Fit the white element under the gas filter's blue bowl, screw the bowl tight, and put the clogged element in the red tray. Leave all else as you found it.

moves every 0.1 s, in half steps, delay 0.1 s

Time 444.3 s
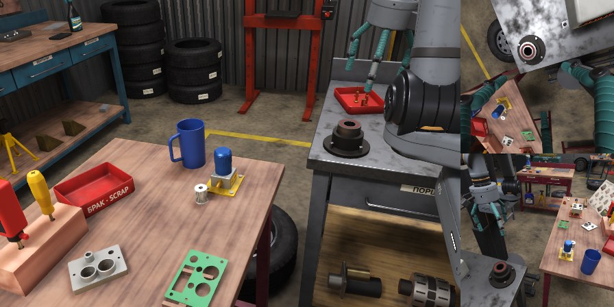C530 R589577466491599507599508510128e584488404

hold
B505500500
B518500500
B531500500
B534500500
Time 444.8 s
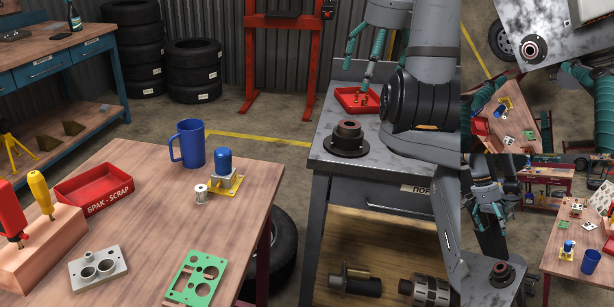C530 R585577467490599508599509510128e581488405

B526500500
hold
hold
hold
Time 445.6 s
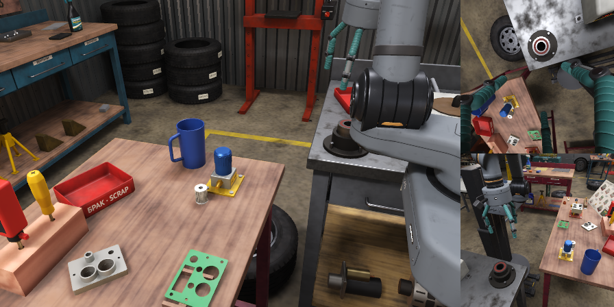C530 R576577470491599507599508510128e571488409

hold
hold
R488502498504498500460
R476502495508498500460
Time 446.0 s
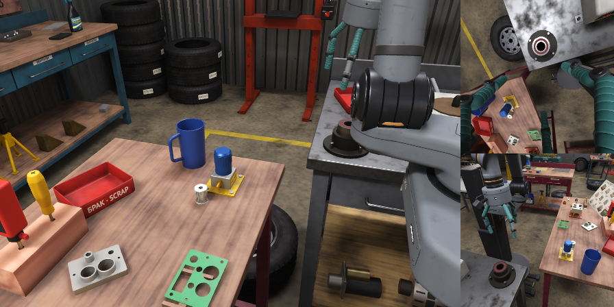C530 R575577470491599509599508511127e570488408

R454504490516496499460
R432506486522492497460
R411510481526490497464
R395512477528488501500
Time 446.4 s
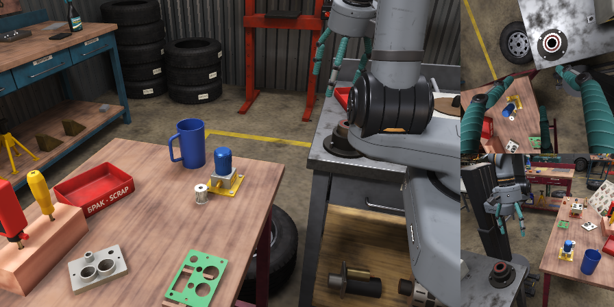C530 R561579467491597523598505517096e564486395

R389516476526486503500
R387520476518486503500
R387528476508484504500
R389534474498482504500
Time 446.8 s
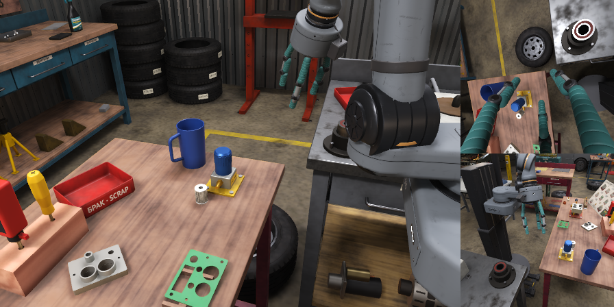C530 R536583462486593535596504528078e557486386

R391540472488482500500
R393546472480482493500
R397550473474484487500
R401550473471486483500e422550563
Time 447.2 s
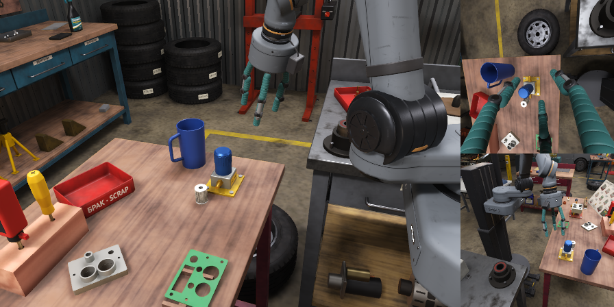C530 R513593456488597520592503540078e546491396

R417544477471488483500e424558557
R433536478475490485500
R455526485484492491500
R476516493492496496500
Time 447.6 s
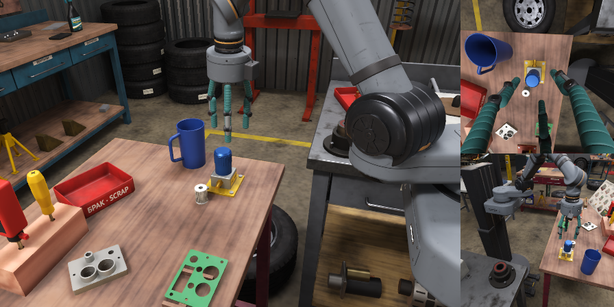C530 R498601451500600502589499546078e531503407

R490506496496498500500
hold
hold
hold
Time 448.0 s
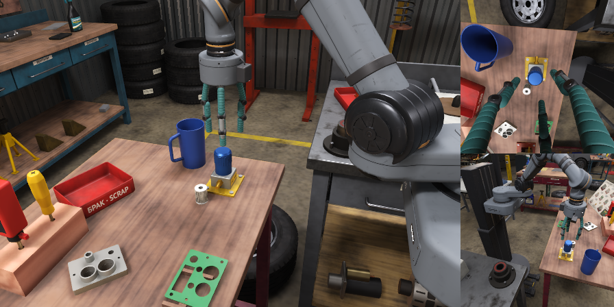C530 R496602451500600500588500547078e530504408

hold
R498508500500500500492
R496518502500498500500
R494532504500496500500
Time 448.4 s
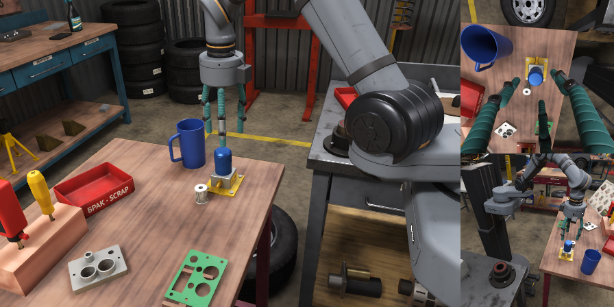C530 R496604451500600500588500547074e529505409

R494546502500494500489
R496554502500492500500
R496554502500492500500
R498552500500490500500
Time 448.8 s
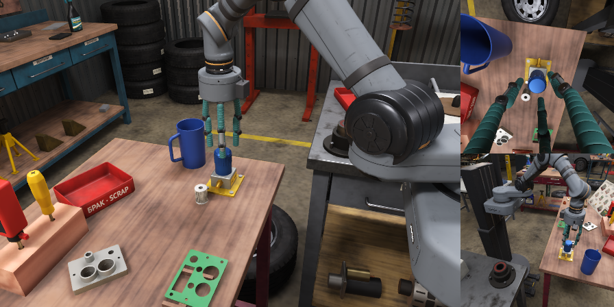C530 R495615451500600499585500552063e526510412

R500550500502490500500
R500538500502492500500
R500522500500494500467
R500508500
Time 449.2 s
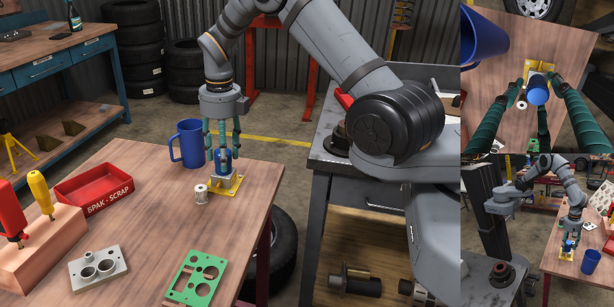C530 R495624451501600500582500558063e524514414

hold
hold
R500500500
R500500506502500502500
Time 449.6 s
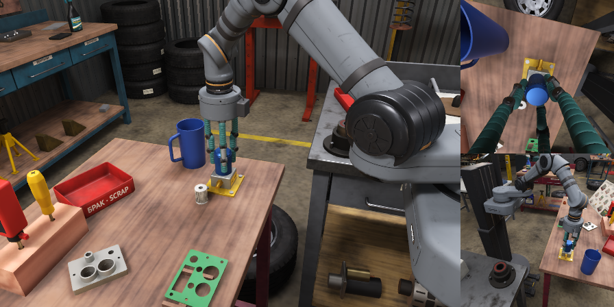C530 R495624450501600499582500558044e524515414

hold
hold
hold
hold
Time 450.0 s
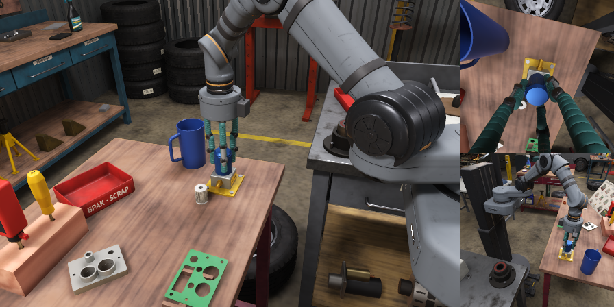C530 R495624450500600499582500558043e524514414

hold
hold
R500500504502490500500
R498500502502476500500
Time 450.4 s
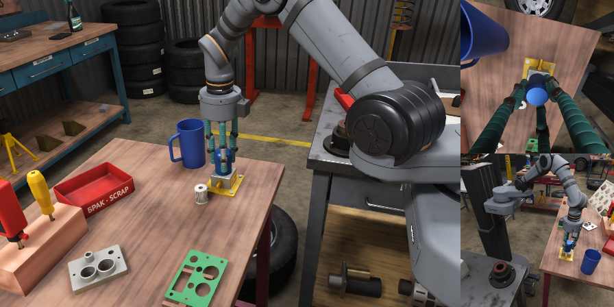C530 R495624450500600499580500560043e524514414

R498500500502456500500
R498500500502438500500
R498500500502428500500
R498500502502424500500
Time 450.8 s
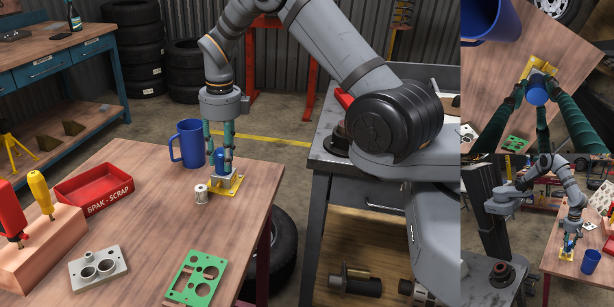C530 R495624450500600499549500587043e524513415

R498500500502412502500
R498500500502398502500
R498500500500392502500
R498500500500392502500
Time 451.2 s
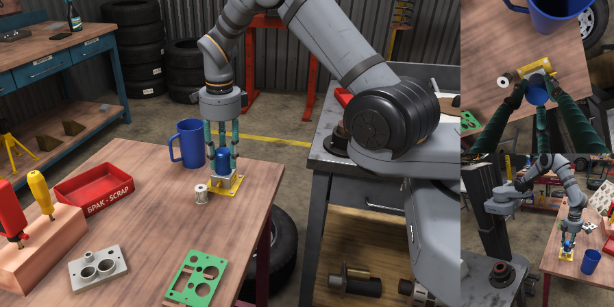C530 R495624450501600500477500597043e524512416

R498500500500392502500
R498500500500392502500
R498500500500392502500
R498500500500392502500
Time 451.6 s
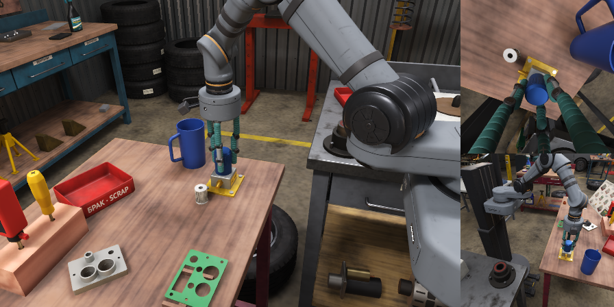C530 R495624450501600500413501549043e524511418

R498500500500392502500
R498500500500392502500
R498500500500392502500
R498500500500392502500
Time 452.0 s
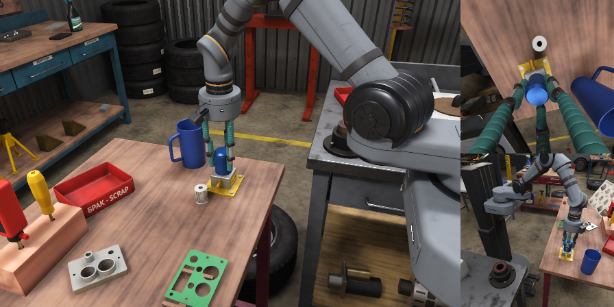C530 R495624450500600500405501469043e524509420

R498500500500390500500
R498500500500390500500
R498500500500392500500
R498500500500392500500
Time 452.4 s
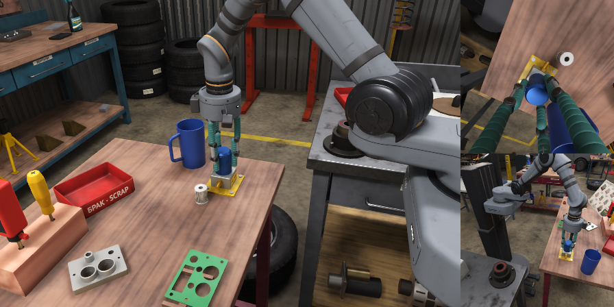C530 R495624450500600500459500409043e525508421

R498500500500390500500
R498500500500392500500
R498500500500392500500
R498500500500392500500
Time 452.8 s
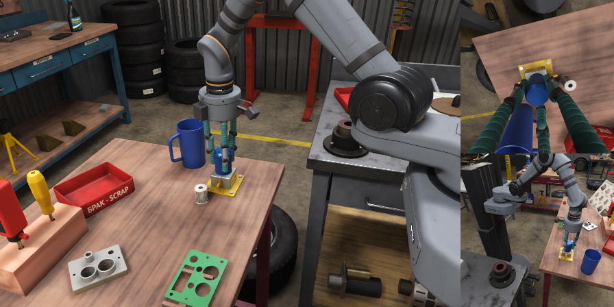C530 R495624450500600500540500408043e526508423

R498500500500392500500
R498500500500392500500
R498500500500390500500
R498500500500394500500
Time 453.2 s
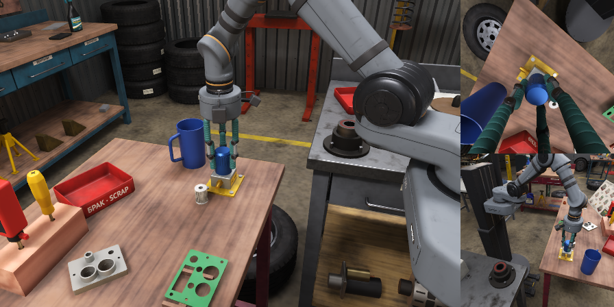C530 R495624450500600500595500468043e528508425

R498500500500406500500
R498500500500424500500
R496500500500458500500
R496500500500486500500
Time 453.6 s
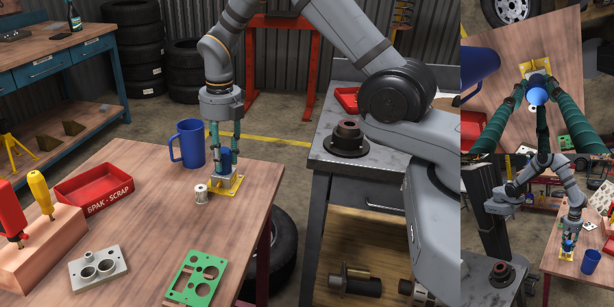C530 R495624450500600500597500523043e528508426

hold
hold
R498500500500500500500
hold
hold
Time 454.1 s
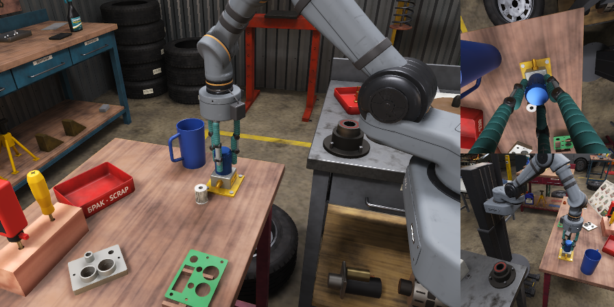C530 R495624450500600500597500525043e528508426

hold
R500500500500500500500
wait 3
R500500500500502500510
R500500500500504500500
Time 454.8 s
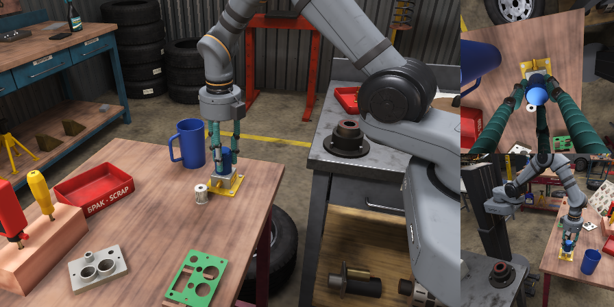C530 R495624450500600500597500525044e528508426

R498500500500510500500
R500500500500530500500
R500500500500552500500
R500500500500578500500
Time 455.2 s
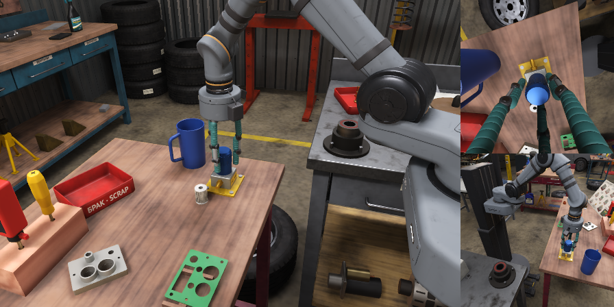C530 R495624450500600500600500502053e528508426

R500500500500600500500
R500500500500608500500
R500500500500608500500
R502502500500608500500
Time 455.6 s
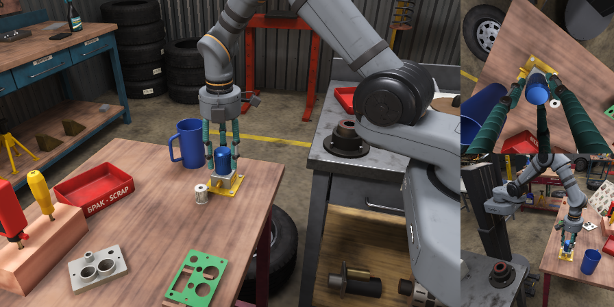C530 R495624450500600500572500431053e527508424

R502502500500608500500
R500500500500608500500
R500500500500608500500
R500500500498608500500
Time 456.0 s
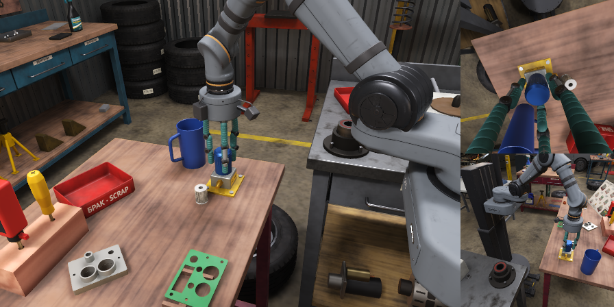C530 R495624450500600500497500400053e526508423

R500500500498608500500
R500500500500608500500
R500500500500608500500
R500498500500608500500
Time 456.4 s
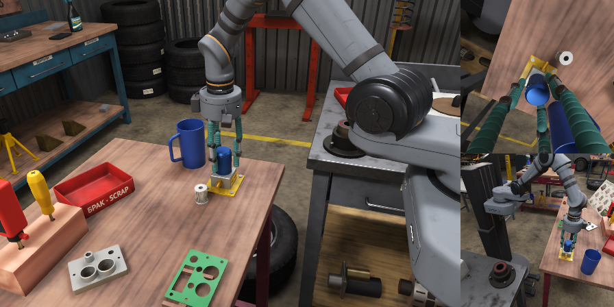C530 R495624450500600500424499435053e525509421

R500500500500608498500
R500500500500610498500
R500500500500608500500
R500500500500608500500
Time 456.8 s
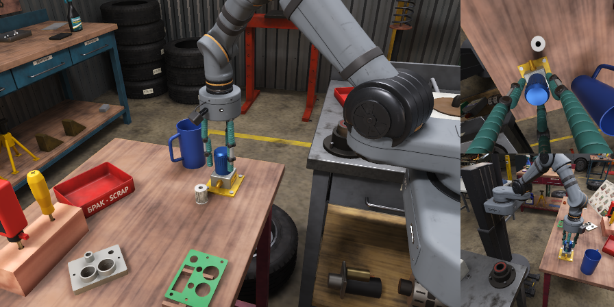C530 R495624450500600500400500502053e525509420

R500500500500608500500
R500500500500608500500
R500500500500608500500
R500500500500608500500
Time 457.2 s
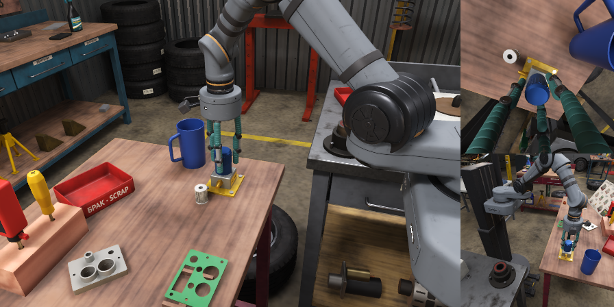C530 R495624450500600499442500582053e524511418

R500500500500608498500
R500500500500608498500
R500500500500608500500
R500500500500608500500
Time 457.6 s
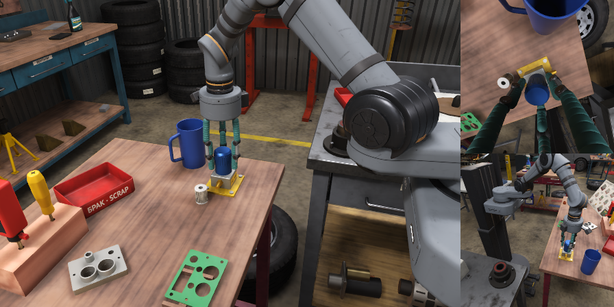C530 R495624450500600499521501598053e524512416

R500500500500606500485
R500500500500590498500
R500500500500564498500
R500500500500514500500
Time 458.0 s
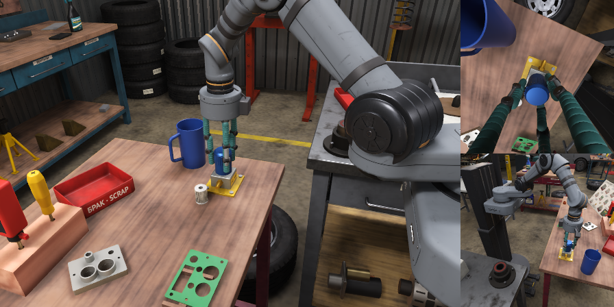C530 R495624450500600500577500563045e524513414

R502500500502466500500
R500500500502428500500
R500500500500402500493
R500500500500394500500
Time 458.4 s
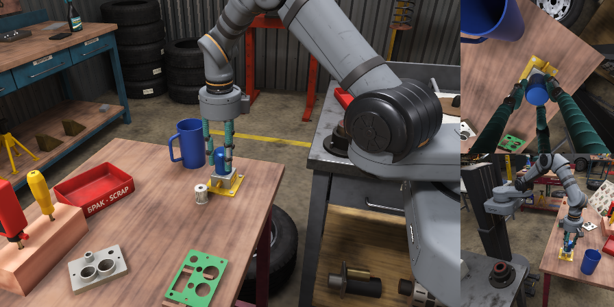C530 R495624450500600500539500592044e524512415

R500500500500394500500
R500500500500392500500
R500500500500392500500
R500500500500394500500
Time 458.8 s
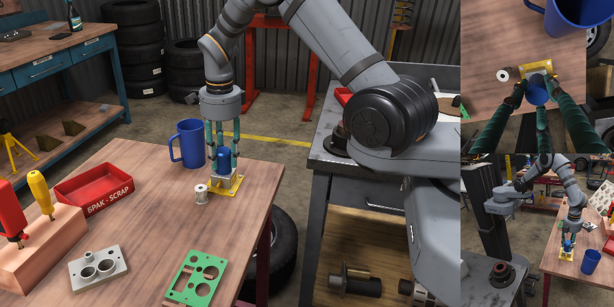C530 R495624450500600500460500591043e524511417

R500500500500392500500
R500500500500392500500
R500500500500394500500
R500500500500394500500
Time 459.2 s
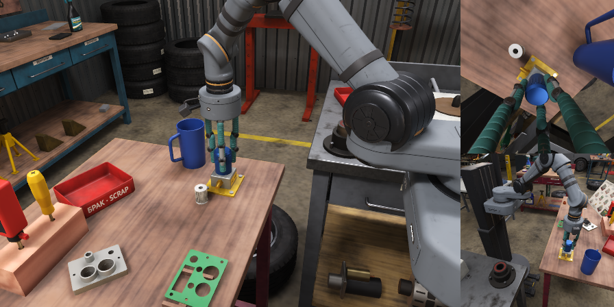C530 R495624450500600500406500533043e524510419

R500500500500392500500
R500500500500392500500
R500500500500392502500
R500500500500394502500
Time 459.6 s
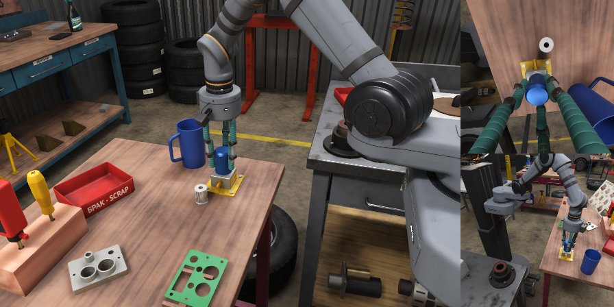C530 R495623450500600500412500453043e525509421

R498500500500394500500
R498500500500394500500
R498500500500392502500
R498500500500392502500
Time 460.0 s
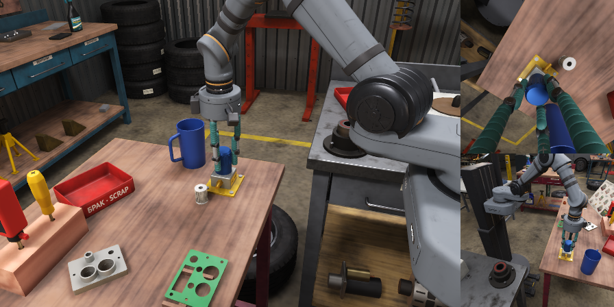C530 R495623450500600500474500403043e526508422

R498500500500394502500
R498500500500394502500
R498500500500392502500
R498500500500392502500
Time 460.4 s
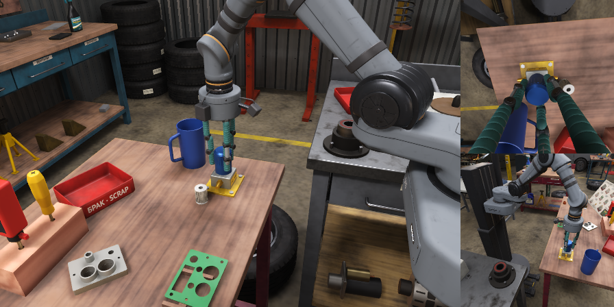C530 R495623450500600500553500415043e527508424

R498500500500394502500
R498500500500394500500
R498500500500392500500
R500500500500392502500
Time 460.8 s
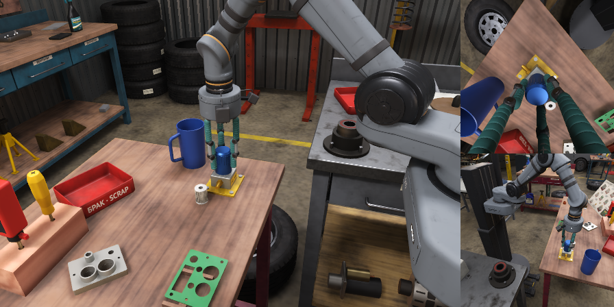C530 R495623450500600500598500481043e528508425

R500500500500396500500
R500500500500418500500
R500500500500442500500
R500500500500468500500
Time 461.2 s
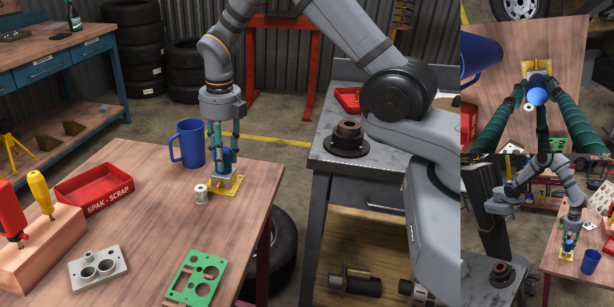C530 R495623450500600500590500543043e529508426

hold
hold
R500500500500502500510
R500500500500506500500
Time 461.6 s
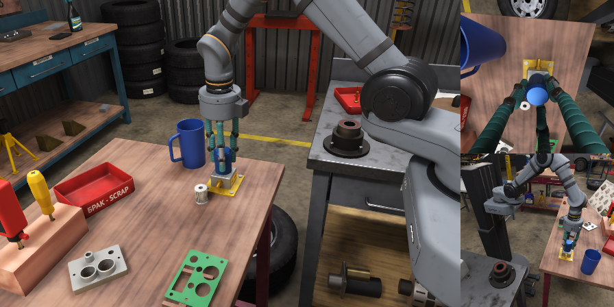C530 R495623450500600500588500547044e529508426

R500500500500522500500
R500500500500544500500
R500500500500572500500
R500500500500596500500
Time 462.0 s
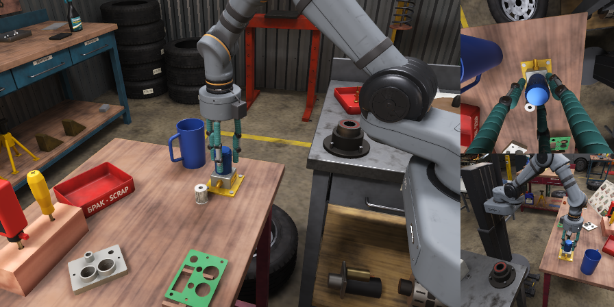C530 R495623450500600500599500515054e529508426

R500500500500606500500
R500500498500606500500
R500502498500606500500
R500502500500608500500
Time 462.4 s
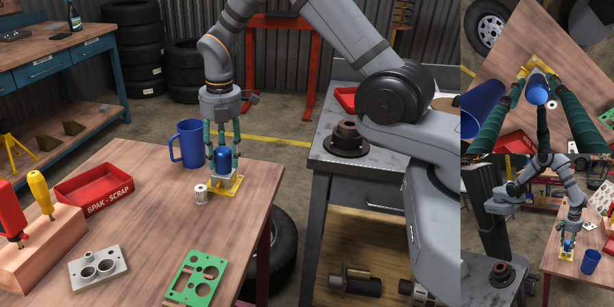C530 R495623450500600500579500439054e528508424

R500500500498606500500
R500500500500606500500
R500500500500606500500
R500500500500606500500
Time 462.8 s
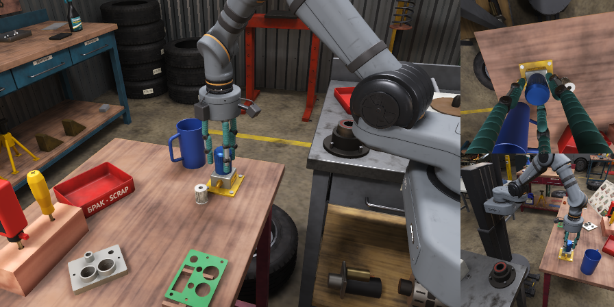C530 R495623450500600500509500400054e526508423

R500500500500608500500
R500500500500608500500
R500500500500606500500
R500500500500606500500
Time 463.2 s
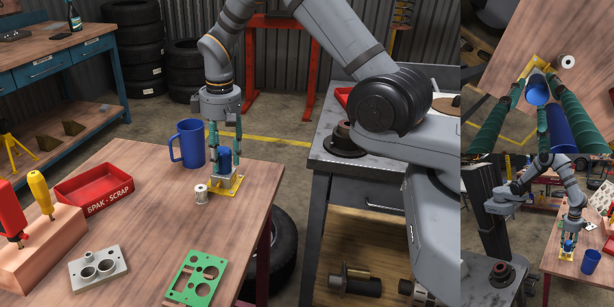C530 R495623450500600500433500426054e526508422

R500500500500606500500
R500500500500606500500
R500500500500606500500
R500498500500606500500
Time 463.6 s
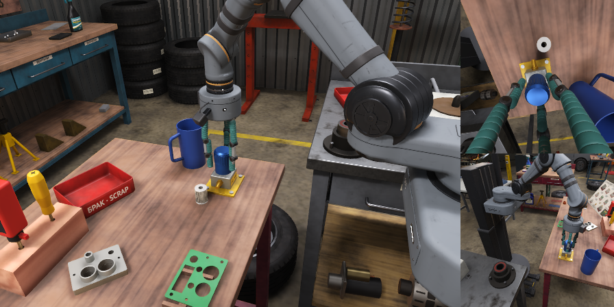C530 R495623450500600500400500498054e525509420

R500500500500606500500
R500500500500606500500
R500500500500606500500
R500500500500606500500
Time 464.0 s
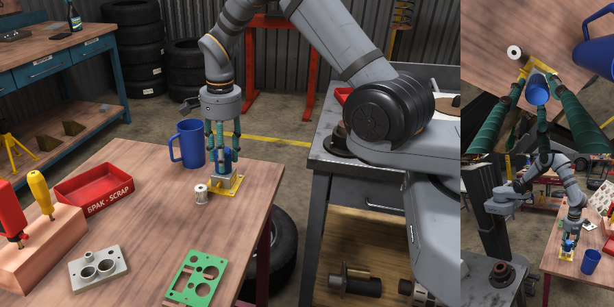C530 R495623450500600500430500571054e525510418

R500500500500606498500
R500500500500606498500
R500500500500608500500
R500500500500608500500
